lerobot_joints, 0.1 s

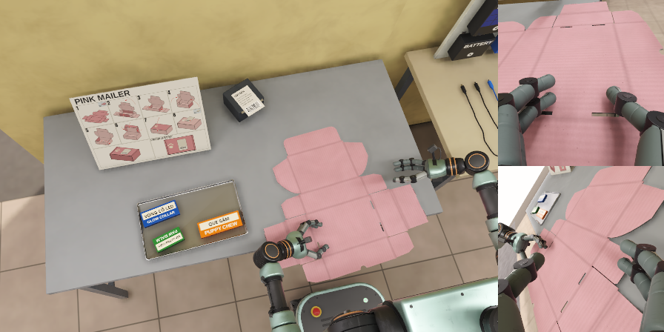R joints 9 19 83 82 -80 51, 515 -164 921, 22 87 -44, 62 -47 -63, 87, tips 0 -52 146, 12 52 147, -12 51 147. L joints -13 17 92 81 -74 -14, 376 135 832, 18 -87 -46, -98 -12 -15, 59, tips 0 38 146, 12 -37 147, -12 -37 147. Torso joints 788. Base. Camera 145 444 2185, 37 -9 -93, -21 -98 1
{"right_j1.pos": 8.6, "right_j2.pos": 19.4, "right_j3.pos": 82.7, "right_j4.pos": 82.4, "right_j5.pos": -80.0, "right_j6.pos": 51.1, "right_grip.pos": 69, "right_thumb_x.pos": 0.0, "right_thumb_y.pos": -51.8, "right_thumb_z.pos": 146.0, "right_index_x.pos": 11.5, "right_index_y.pos": 52.4, "right_index_z.pos": 147.0, "right_middle_x.pos": -11.5, "right_middle_y.pos": 51.5, "right_middle_z.pos": 146.8, "left_j1.pos": -13.2, "left_j2.pos": 17.1, "left_j3.pos": 91.7, "left_j4.pos": 81.3, "left_j5.pos": -74.1, "left_j6.pos": -14.4, "left_grip.pos": 47, "left_thumb_x.pos": 0.0, "left_thumb_y.pos": 38.5, "left_thumb_z.pos": 145.7, "left_index_x.pos": 11.5, "left_index_y.pos": -37.4, "left_index_z.pos": 146.8, "left_middle_x.pos": -11.5, "left_middle_y.pos": -37.2, "left_middle_z.pos": 146.7, "t1.pos": 788.2, "forward.pos": 0.0, "left.pos": 0.0, "turn_left.pos": 0.0}

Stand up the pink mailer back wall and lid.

{"right_j1.pos": 10.3, "right_j2.pos": 20.5, "right_j3.pos": 79.5, "right_j4.pos": 85.5, "right_j5.pos": -77.3, "right_j6.pos": 57.9, "right_grip.pos": 60, "right_thumb_x.pos": 0.0, "right_thumb_y.pos": -42.8, "right_thumb_z.pos": 146.0, "right_index_x.pos": 11.5, "right_index_y.pos": 44.4, "right_index_z.pos": 147.0, "right_middle_x.pos": -11.5, "right_middle_y.pos": 42.5, "right_middle_z.pos": 146.8, "left_j1.pos": -13.2, "left_j2.pos": 17.1, "left_j3.pos": 91.7, "left_j4.pos": 81.3, "left_j5.pos": -74.1, "left_j6.pos": -14.4, "left_grip.pos": 47, "left_thumb_x.pos": 0.0, "left_thumb_y.pos": 38.5, "left_thumb_z.pos": 145.8, "left_index_x.pos": 11.5, "left_index_y.pos": -37.8, "left_index_z.pos": 146.9, "left_middle_x.pos": -11.5, "left_middle_y.pos": -37.7, "left_middle_z.pos": 146.7, "t1.pos": 788.2, "forward.pos": -0.1, "left.pos": 0.0, "turn_left.pos": 0.0}
